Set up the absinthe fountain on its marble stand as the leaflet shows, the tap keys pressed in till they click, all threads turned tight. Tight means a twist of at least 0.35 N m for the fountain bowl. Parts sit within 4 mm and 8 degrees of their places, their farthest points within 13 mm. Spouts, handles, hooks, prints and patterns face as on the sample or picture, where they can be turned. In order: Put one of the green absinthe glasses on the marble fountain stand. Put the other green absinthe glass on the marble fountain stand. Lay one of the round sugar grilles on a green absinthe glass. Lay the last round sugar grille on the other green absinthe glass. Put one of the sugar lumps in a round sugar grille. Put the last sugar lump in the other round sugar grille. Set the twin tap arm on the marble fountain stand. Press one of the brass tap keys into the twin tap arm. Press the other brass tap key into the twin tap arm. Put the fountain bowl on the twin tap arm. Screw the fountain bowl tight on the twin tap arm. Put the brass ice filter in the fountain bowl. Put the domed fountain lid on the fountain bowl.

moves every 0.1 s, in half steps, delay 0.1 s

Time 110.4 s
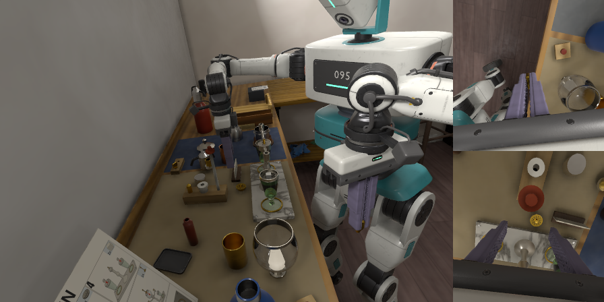C528 R485614447501600500504500600079e488551522 L548601345500600500404500473006e614550313

R500416500500536496460
R501416498498536495478
R500416500498536495500
R499422502500536496500e505464496
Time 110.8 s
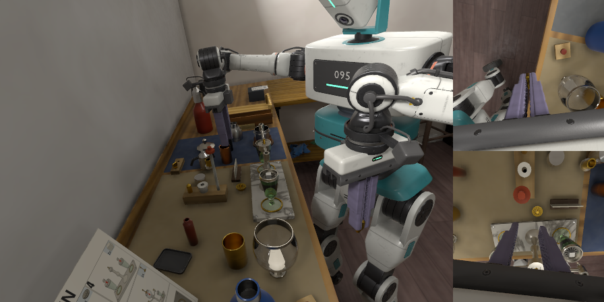C528 R486595447503600498530501595039e489545522 L548601345500600500404500473006e614550313

R495434504500536496500
R487450511497536496500
R480468516497534496500
R472488523497534496500
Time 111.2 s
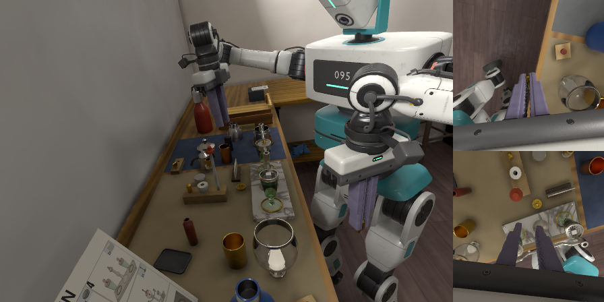C528 R484580448506600496556500583027e490538521 L548601345500600500404500473006e614550313

R464504528497536496500
R459522534497536496500
R454536539496536498500
R448544542496536498500
